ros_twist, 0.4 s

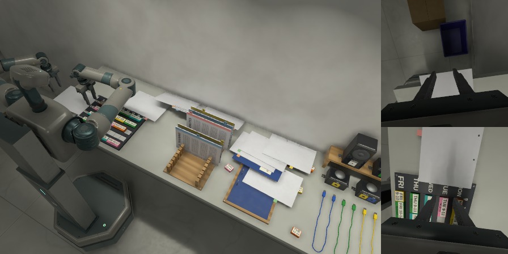R 455 190 87, -1 -1 -100, 100 0 -1, 54. L 448 540 55, 0 0 -100, 100 0 0, 54. Base. Camera -354 -1024 1387, 56 29 -77, 48 -88 2

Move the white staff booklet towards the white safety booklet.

right_twist: {linear: {x: -0.009, y: 0.021, z: -0.049}, angular: {x: 0.00, y: 0.00, z: 0.00}}
right_gripper: {position: 0.054}
left_twist: {linear: {x: -0.002, y: 0.000, z: -0.015}, angular: {x: 0.00, y: 0.00, z: 0.00}}
left_gripper: {position: 0.054}
cmd_vel: {linear: {x: 0.000, y: 0.000}, angular: {z: 0.000}}
